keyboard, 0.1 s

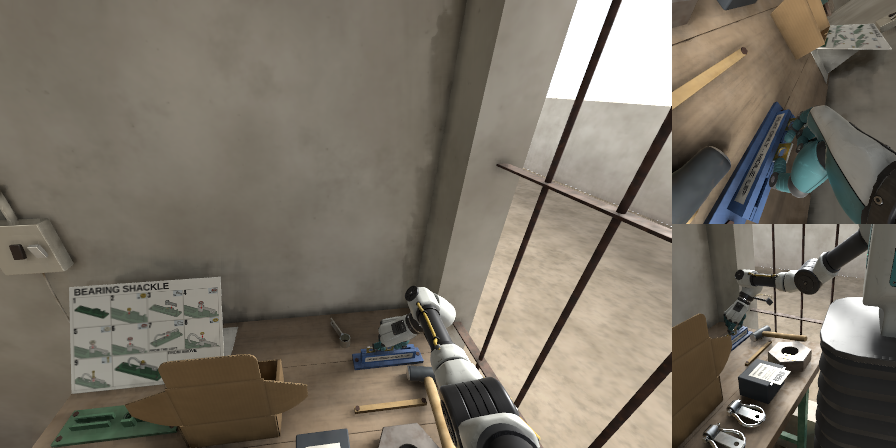R 161 733 561, -2 95 32, -99 2 -12, 16, tips 18 25 107, 17 66 108, 6 45 62, -10 43 56, -22 41 51. Base. Camera 789, 0 47 88, 100 0 0

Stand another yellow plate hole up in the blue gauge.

> f1 s1 x15
